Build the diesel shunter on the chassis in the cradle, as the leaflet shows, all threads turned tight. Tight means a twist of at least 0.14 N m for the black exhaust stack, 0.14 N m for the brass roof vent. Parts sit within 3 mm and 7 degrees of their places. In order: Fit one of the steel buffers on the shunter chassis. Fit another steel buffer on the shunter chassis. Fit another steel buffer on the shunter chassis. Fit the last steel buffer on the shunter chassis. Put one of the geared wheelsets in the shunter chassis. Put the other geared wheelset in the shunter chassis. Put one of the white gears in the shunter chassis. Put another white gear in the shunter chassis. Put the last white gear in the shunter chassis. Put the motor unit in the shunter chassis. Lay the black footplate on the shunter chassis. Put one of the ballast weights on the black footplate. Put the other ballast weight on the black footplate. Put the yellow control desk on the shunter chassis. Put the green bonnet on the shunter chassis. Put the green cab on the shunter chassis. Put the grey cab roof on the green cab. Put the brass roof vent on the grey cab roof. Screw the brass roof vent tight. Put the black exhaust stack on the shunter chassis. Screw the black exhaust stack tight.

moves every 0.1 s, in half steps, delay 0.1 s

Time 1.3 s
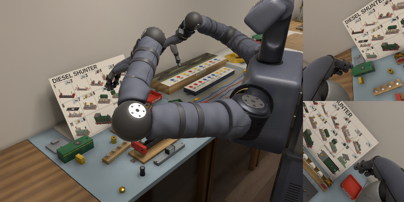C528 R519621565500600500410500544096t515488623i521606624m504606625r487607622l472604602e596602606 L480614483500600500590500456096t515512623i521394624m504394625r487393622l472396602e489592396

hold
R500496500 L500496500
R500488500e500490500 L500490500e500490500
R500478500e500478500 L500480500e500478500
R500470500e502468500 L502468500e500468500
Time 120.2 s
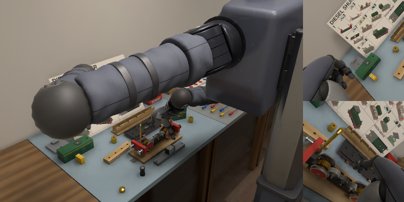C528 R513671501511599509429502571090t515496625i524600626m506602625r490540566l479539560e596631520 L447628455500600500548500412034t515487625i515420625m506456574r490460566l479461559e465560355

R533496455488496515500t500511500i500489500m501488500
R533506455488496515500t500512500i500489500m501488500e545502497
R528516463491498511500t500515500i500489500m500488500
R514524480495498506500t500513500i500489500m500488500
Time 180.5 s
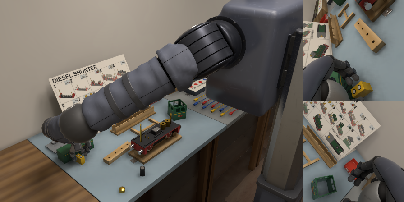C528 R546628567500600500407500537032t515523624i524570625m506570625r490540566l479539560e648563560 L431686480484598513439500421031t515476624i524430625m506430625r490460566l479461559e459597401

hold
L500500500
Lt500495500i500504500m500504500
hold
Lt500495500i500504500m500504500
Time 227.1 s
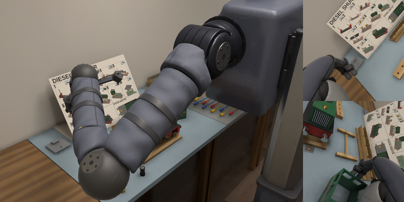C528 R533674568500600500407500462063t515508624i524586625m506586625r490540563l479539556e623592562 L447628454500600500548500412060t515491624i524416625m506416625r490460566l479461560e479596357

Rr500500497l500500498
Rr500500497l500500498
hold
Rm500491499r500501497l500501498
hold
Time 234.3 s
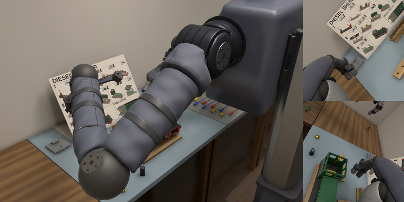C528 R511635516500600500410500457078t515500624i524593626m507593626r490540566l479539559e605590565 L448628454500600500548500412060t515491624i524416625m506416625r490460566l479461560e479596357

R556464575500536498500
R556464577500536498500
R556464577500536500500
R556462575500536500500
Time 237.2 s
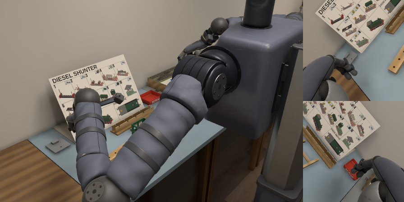C528 R546627567500600500407500537078t515500624i524593626m507593626r490540566l479539559e650576560 L447645454500600500548500412060t515491624i524416625m506416625r490460566l479461560e478613356

hold
L488510513500498500500t500502500i500497500m500498500
L475518529500494500500t500511500i500489500m500489500
L458528548500490500500t500514500i500486500m500486500
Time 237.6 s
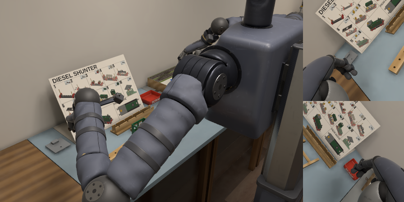C528 R547628567500600500407500537078t515500624i524593626m507593626r490540566l479539559e650576560 L446646456500600500549500413062t515492624i524414625m506414625r490460566l479461560e477615360

L447536562500488500500
L439542572500486500500
L435544575500484500500
L435544575502484502500
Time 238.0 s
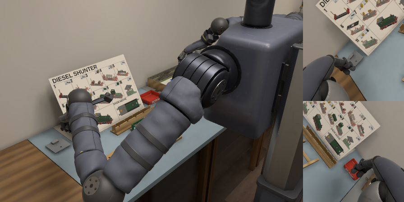C528 R546628567500600500407500537078t515500624i524593626m507593626r490540566l479539559e650576560 L434655470501600500557499418088t515505624i524402625m506402625r490460566l479461560e473625379

L435544575502484502500
L433544575500484502500
L433544577500484502500
L433544577502484502500
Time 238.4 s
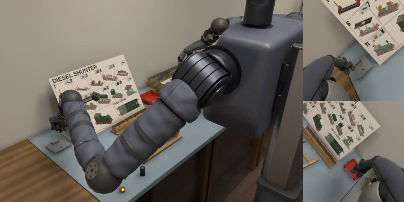C528 R547628567500600500407500537078t515500624i524593626m507593626r490540566l479539559e650576560 L419664486501600499566499425089t515505624i524402625m506401625r490460566l479461560e470629401

L433544575502484502500
L438546569502486502500
L447546558502488502500
L468546535500492502500
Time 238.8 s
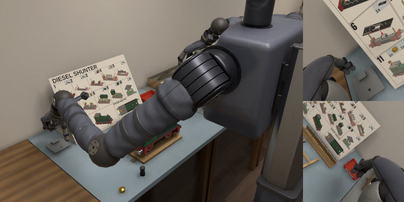C528 R547628567500600500407500537078t515500624i524593626m507593626r490540566l479539559e650576560 L405674502501600500574499433089t515505624i524402625m506401625r490460566l479461560e469626423

L489542511
L498528498
hold
hold
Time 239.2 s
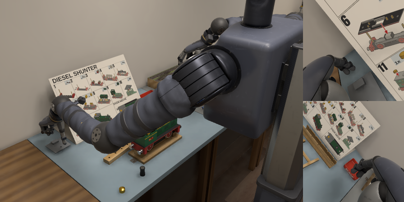C528 R547628567500600500407500537078t515500624i524593626m507593626r490540566l479539559e650576560 L402681505500600500576500435089t515505624i524402625m506401625r490460566l479461560e470626427

hold
L498516500
L498532500500498500500
L500538500
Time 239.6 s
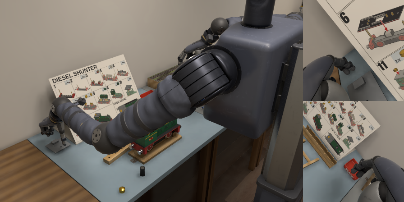C528 R547628567500600500407500537078t515500624i524593626m507593626r490540566l479539559e650576560 L402684505500600500576500435089t515505624i524402625m506401625r490460566l479461560e470626428

L500536500
L500522498
hold
hold
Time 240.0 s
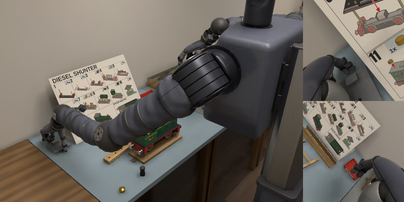C528 R547628567500600500407500537078t515500624i524593626m507593626r490540566l479539559e650576560 L402690505500600500576500435089t515505624i524402625m506401625r490460566l479461560e471626429

Lt500496500i500505500m500505500
Lt500495500i500506500
Li500506500m500505500
Lt500496500i500506500m500505500
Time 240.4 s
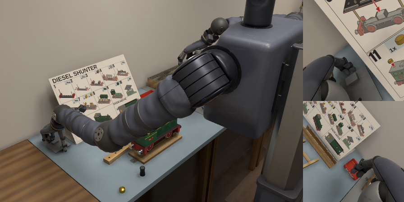C528 R547628567500600500407500537078t515500624i524593626m507593626r490540566l479539559e650576560 L402690505500600500576500435080t515501625i524407625m506405625r490460566l479461560e471626429

Lt500495500i500506500m500505500
Li500506500m500505500
Lt500501500i500501500m500505500
Lm500505500
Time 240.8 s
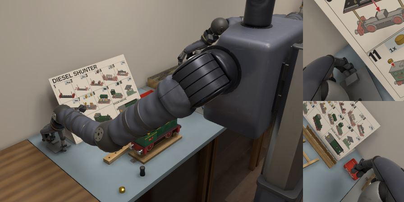C528 R547628567500600500407500537078t515500624i524593626m507593626r490540566l479539559e650576560 L402690505500600500576500435074t515500624i524411625m506411625r490460566l479461560e471626429

Lt500498500i499502500m500500501
Lt500489500i499505500m500502500r500500499l500500499
Lt501482501i499508501m500505500r500500497l501500497
L500502500t501480500i499510500m500508499
Lr500500497
Li500511500m500509499r500500497l501500497
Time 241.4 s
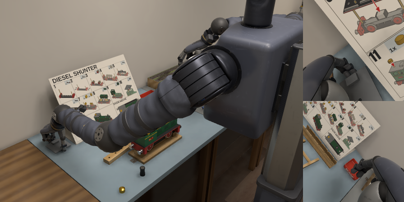C528 R547628567500600500407500537078t515500624i524593626m507593626r490540566l479539559e650576560 L402690505500600500576500435071t515497624i523412625m506411625r490460563l479461557e471626429

Lt501481500
Lr500500497
Li499511500r500500497l500500498
L500500500
L500488500
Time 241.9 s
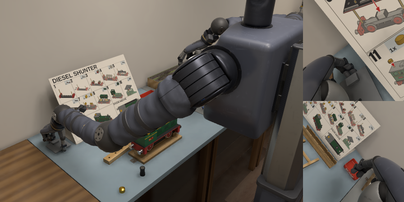C528 R547628567500600500407500537078t515500624i524593626m507593626r490540566l479539559e650576560 L402690505500600500576500435071t515498625i524412625m507411625r491460559l479461554e471626429

L500474500r499499498l500499499
L505460494500504500500
L512448487500510500500
L531442471500522500500r500499499l500499499
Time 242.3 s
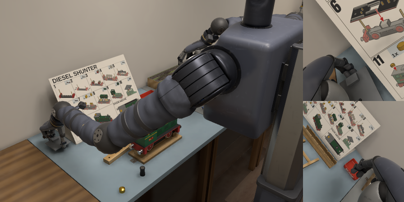C528 R546628567500600500407500537078t515500624i524593626m507593626r490540566l479539559e650576560 L403683504500600500575500434071t515498625i524412625m507411625r490459557l479460552e470627424

L552442454500534498500
L568444449500542498500
L576446452500548500500r500499499l500499499
L583450459500550498500
